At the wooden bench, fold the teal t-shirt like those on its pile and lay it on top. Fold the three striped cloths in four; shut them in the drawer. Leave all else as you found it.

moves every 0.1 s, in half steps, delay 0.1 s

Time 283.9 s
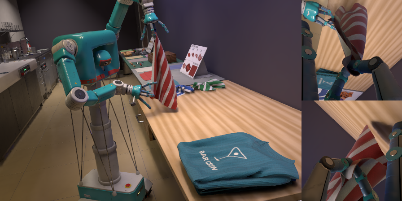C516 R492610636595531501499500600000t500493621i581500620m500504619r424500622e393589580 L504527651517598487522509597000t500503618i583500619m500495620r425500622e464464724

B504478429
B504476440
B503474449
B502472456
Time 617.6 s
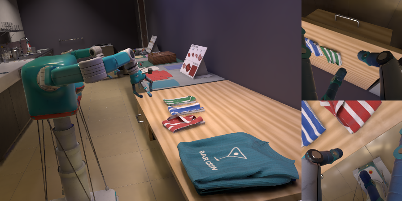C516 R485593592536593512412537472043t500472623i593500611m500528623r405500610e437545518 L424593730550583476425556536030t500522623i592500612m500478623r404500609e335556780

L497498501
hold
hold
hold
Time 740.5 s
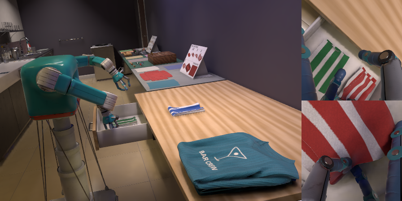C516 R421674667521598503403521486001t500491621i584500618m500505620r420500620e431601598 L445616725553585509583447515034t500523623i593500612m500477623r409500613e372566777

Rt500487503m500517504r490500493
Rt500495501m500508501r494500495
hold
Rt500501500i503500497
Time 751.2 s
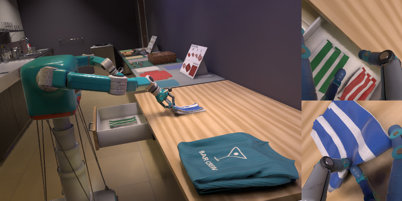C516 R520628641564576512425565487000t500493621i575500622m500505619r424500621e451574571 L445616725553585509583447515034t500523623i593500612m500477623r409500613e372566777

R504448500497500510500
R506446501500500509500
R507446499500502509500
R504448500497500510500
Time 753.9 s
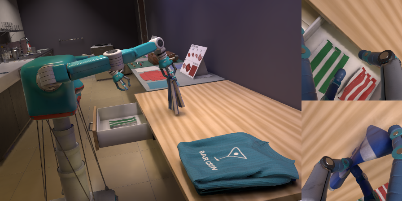C516 R522586643534594507408535483000t500493621i575500622m500505619r424500621e448547594 L445616726552585509583447515034t500523623i593500612m500477623r409500613e372566777

R460478524499502506500
R453486525
R448492522
R446492526499500502500
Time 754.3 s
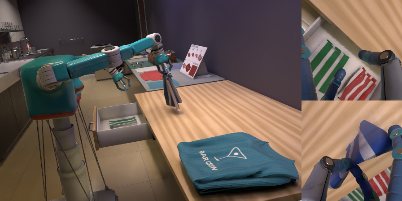C516 R516581646529596506406529483000t500493621i575500622m500505619r424500621e447544595 L445616725553585509583447515034t500523623i593500612m500477623r409500613e372566777

R445492527
R445492527501500503500
R444494525
R444496525501500503500
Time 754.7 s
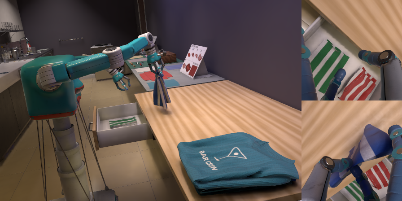C516 R503580653528596505406529483000t500493621i575500622m500505619r424500621e449544590 L445616725553585509583447515034t500523623i593500612m500477623r409500613e372566777

R445496523
R445496523
R443496522
R442498519
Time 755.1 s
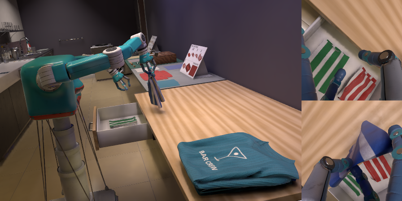C516 R491580658528596505405528483000t500493621i575500622m500505619r424500621e449544589 L445616725552585509583447515034t500523623i593500612m500477623r409500613e372566777

R442498519499498502500e497486501
R443500518
R443498518
R442502519
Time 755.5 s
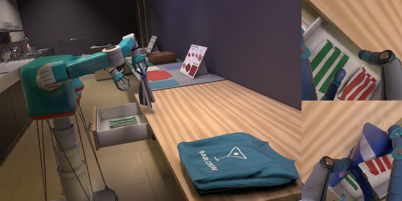C516 R479580662527596505406528483000t500493621i575500622m500505619r424500621e449542589 L445616725552585509583447515034t500523623i593500612m500477623r409500613e372566777

R442502519
R441504517
R444506516
R449516516501500503500
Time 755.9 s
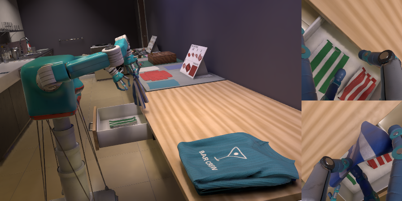C516 R467582666527596505406528483000t500493621i575500622m500505619r424500621e448542591 L445616725553585509583447515034t500523623i593500612m500477623r409500613e372566777

R456530515
R467542512
R476548508
R484552505
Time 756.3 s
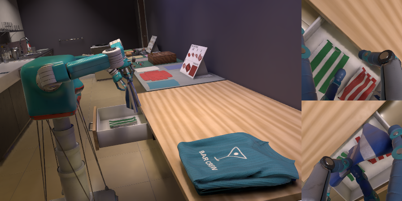C516 R458588669526596505405527483000t500493621i575500622m500505619r424500621e448546593 L445616725553585509583447515034t500523623i593500612m500477623r409500613e372566777

R491554504
R496556503
R498556504
R499552502
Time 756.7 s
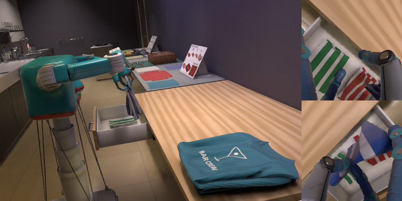C516 R456601670526596505405527483000t500493621i575500622m500505619r424500621e448552594 L445616725553585509583447515034t500523623i593500612m500477623r409500613e372566777

R502546501
R502536501
R502526501
R500512500
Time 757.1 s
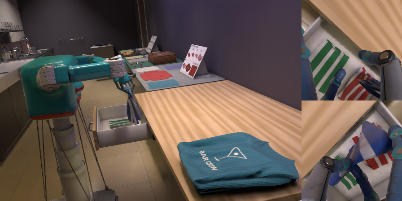C516 R456611670526596505405527483000t500493621i575500622m500505619r424500621e448558594 L445616725552585509583447515034t500523623i593500612m500477623r409500613e372566777

R498502499
hold
hold
hold
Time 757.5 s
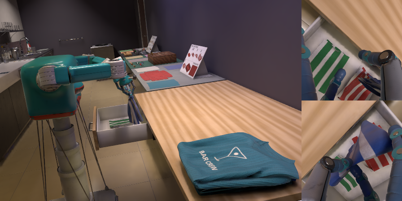C516 R456613670526596505405527483000t500493621i575500622m500505619r424500621e448559594 L445616725553585509583447515034t500523623i593500612m500477623r409500613e372566777

hold
hold
hold
hold
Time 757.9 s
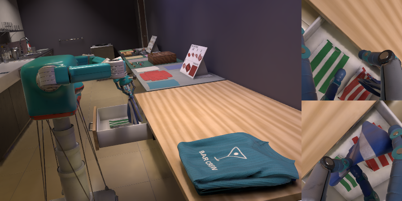C516 R456613670526596505405527483000t500493621i575500622m500505619r424500621e448559594 L445616725553585509583447515034t500523623i593500612m500477623r409500613e372566777

hold
hold
hold
hold
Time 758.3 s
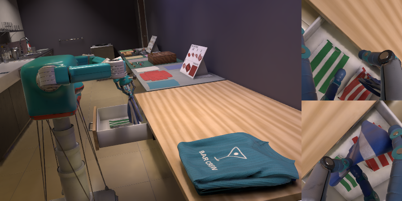C516 R457613670526596505405527483000t500493621i575500622m500505619r424500621e448559594 L445616725553585509583447515034t500523623i593500612m500477623r409500613e372566777

hold
hold
hold
hold
hold
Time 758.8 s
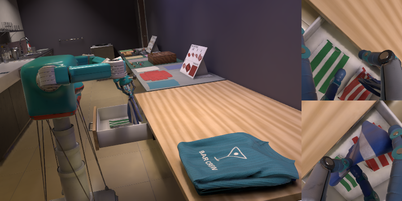C516 R457613670526596505405527483000t500493621i575500622m500505619r424500621e448559594 L445616725553585509583447515034t500523623i593500612m500477623r409500613e372566777

hold
hold
R504498500
R512498502
R519500503
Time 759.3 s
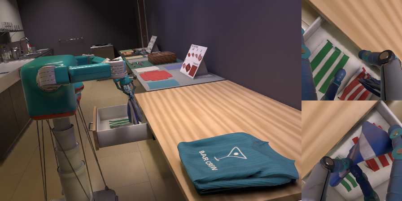C516 R457613670526596505405527483000t500493621i575500622m500505619r424500621e448559594 L445616725553585509583447515034t500523623i593500612m500477623r409500613e372566777

R523500503
R525504504
R525508504
R516516504
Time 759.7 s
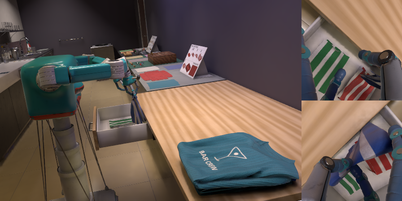C516 R463615671526596505405527483000t500493621i575500622m500505619r424500621e448560595 L445616725553585509583447515034t500523623i593500612m500477623r409500613e372566777

R506522501
R494522499
R486522497
R480520496
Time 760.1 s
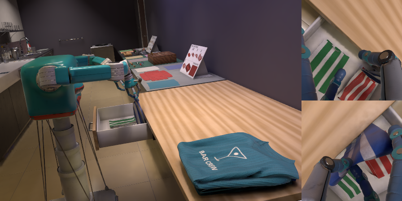C516 R464619672526596505405527483000t500493621i575500622m500505619r424500621e447562596 L445616725553585509583447515034t500523623i593500612m500477623r409500613e372566777

R477518497
R477518497
R477520497
R478520495
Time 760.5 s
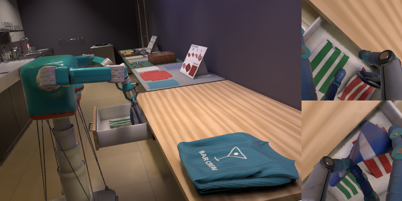C516 R459625671527596505405527483000t500493621i575500622m500505619r424500621e447565595 L445616725553585509583447515034t500523623i593500612m500477623r409500613e372566777

R480518496
R480518496
R477520497
R477520497
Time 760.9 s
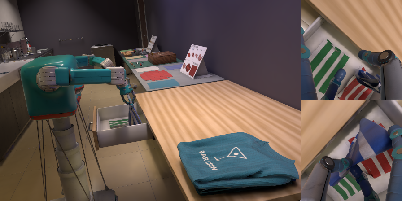C516 R455629670527596505405527483000t500493621i575500622m500505619r424500621e447568595 L445616725553585509583447515034t500523623i593500612m500477623r409500613e372566777

R477518497
R478518495
R478520495
R477518497
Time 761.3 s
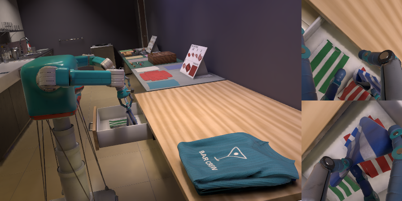C516 R450634669527596505405527483000t500493621i575500622m500505619r424500621e446571595 L445616725553585509583447515034t500523623i593500612m500477623r409500613e372566777

R477518497
R478516495
R480514496
R485510499
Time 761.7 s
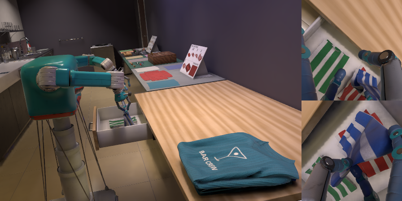C516 R446639668527596506405527483000t500493621i575500622m500505619r424500621e446573595 L445616725553585509583447515034t500523623i593500612m500477623r409500613e372566777

R489506499
hold
hold
hold
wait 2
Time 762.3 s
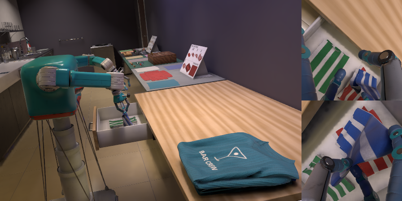C516 R444640668527596505405527483000t500493621i575500622m500505619r424500621e445575595 L445616725553585509583447515034t500523623i593500612m500477623r409500613e372566777

R494502499
R488506498
R481512497
R480514494
R478518495
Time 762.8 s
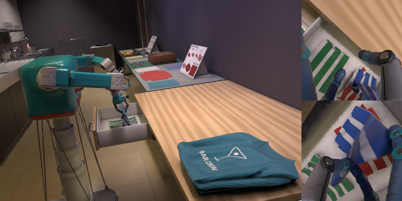C516 R442642668527596505405527483000t500493621i575500622m500505619r424500621e445576595 L445616725553585509583447515034t500523623i593500612m500477623r409500613e372566777

R478518495
R478518495
R477518497
R475520496
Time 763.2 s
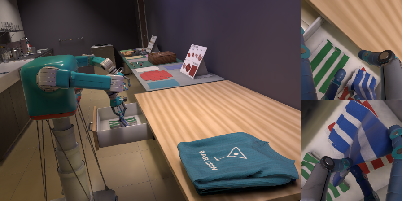C516 R438646667527596506405527483000t500493621i575500622m500505619r424500621e444579595 L445616725553585509583447515034t500523623i593500612m500477623r409500613e372566777

R478520495
R479518493
R478518495499500502500
R478518495
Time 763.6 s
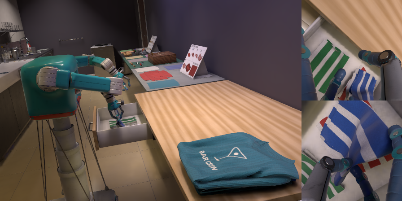C516 R434651666527596506405527483000t500493621i575500622m500505619r424500621e443582596 L445616725553585509583447515034t500523623i593500612m500477623r409500613e372566777

R478520495499500502500
R478520495500500504500
R480520496
R480520496
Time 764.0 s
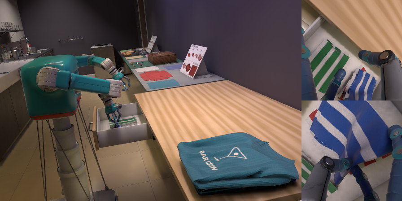C516 R429655665525597505405526482000t500493621i575500622m500505619r424500621e441585596 L445616725553585509583447515034t500523623i593500612m500477623r409500613e372566777

R480520496499500502500
R480520496
R482522495501500503500
R484522496501500503500
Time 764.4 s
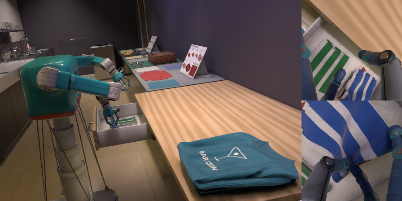C516 R424661664524597505405524482000t500493621i575500622m500505619r424500621e439589597 L445616725553585509583447515034t500523623i593500612m500477623r409500613e372566777

R487518495499500502500
R490512497
R494508499
hold
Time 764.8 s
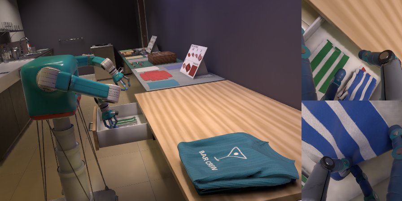C516 R422665663522597505404523482000t500493621i575500622m500505619r424500621e438592597 L445616725553585509583447515034t500523623i593500612m500477623r409500613e372566777

R498500499
hold
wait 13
R497502501499500502500
R496506500
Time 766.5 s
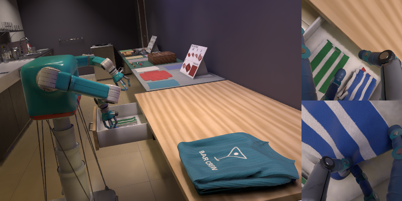C516 R421666663522597504404523482000t500493621i575500622m500505619r424500621e438592597 L445616725553585509583447515034t500523623i593500612m500477623r409500613e372566777

R494506499501500503500
R496506500501500503500
R498502499
hold
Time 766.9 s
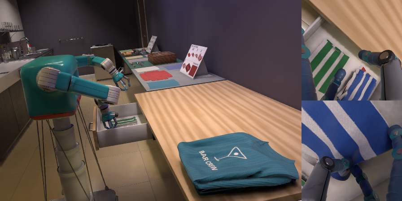C516 R421668663520598504404521482000t500493621i575500622m500505619r424500621e437593597 L445616725553585509583447515034t500523623i593500612m500477623r409500613e372566777

hold
Rm500471474
Rt500515488i506500498m500479484r495500498
Rt500500498i511500494m500498498r487500493
Rt500488502i515500491m500513504r483500490
Rt500487502i514500490m500516504
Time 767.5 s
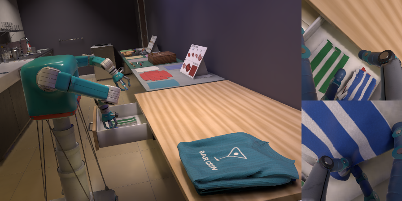C516 R421668663520598504404521482001t500491621i582500619m500506619r417500618e437593597 L445616725553585509583447515034t500523623i593500612m500477623r409500613e372566777

Rt500487503m500517505r490500493
Rt500495501i507500495m500508502
hold
Rt500501500i502500498r498500498
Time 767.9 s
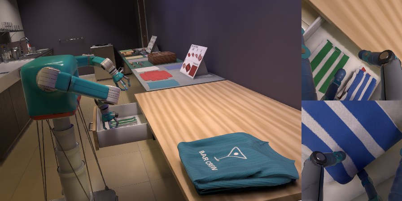C516 R421668663520598504404521482030t500478623i595500609m500521623r405500610e437593597 L445616725553585509583447515034t500523623i593500612m500477623r409500613e372566777

Rm500499500
hold
Ri503500497
Ri503500497
R498498499m500501500
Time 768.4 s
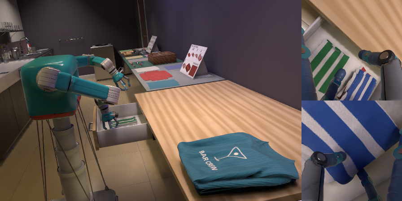C516 R421668663520598504404521482028t500479623i594500611m500521623r405500610e437593597 L445616725553585509583447515034t500523623i593500612m500477623r409500613e372566777

R494498499499500502500i503500497
R488496498499500506500t500499500
R481494497498500508500m500501500
R481490497497500510500t500498500m500502500
R483482498499500511500
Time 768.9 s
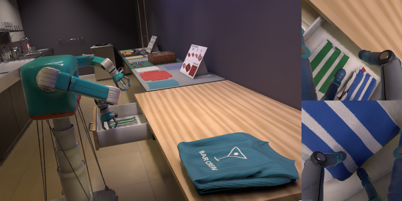C516 R419668663517598504403518482029t500479623i593500611m500521623r405500610e437594596 L445616725553585509583447515034t500523623i593500612m500477623r409500613e372566777

R489476499500500509500
R494472499t500499500
R498472499
R500470500
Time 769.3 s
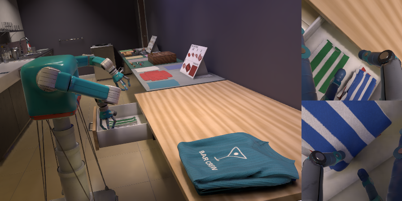C516 R416665662511599503402511482032t500477623i593500611m500523623r405500610e438593596 L445616725553585509583447515034t500523623i593500612m500477623r409500613e372566777

R501472498m500501500
R501472498
R503472499
R504474500
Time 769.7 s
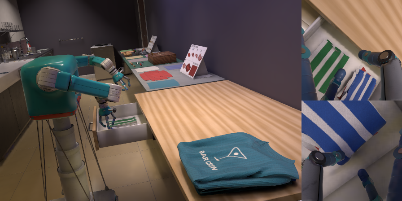C516 R416658662511599503402511482034t500477623i593500611m500524623r405500610e440590595 L445616725553585509583447515034t500523623i593500612m500477623r409500613e372566777

R504476500499500497500
R504482500
R502488501
R500492500
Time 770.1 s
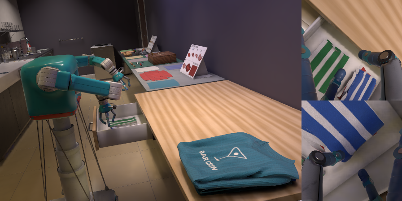C516 R417653662512599502402512482034t500477623i593500611m500524623r405500610e441587595 L445616725553585509583447515034t500523623i593500612m500477623r409500613e372566777

hold
hold
hold
R502482496501500498500
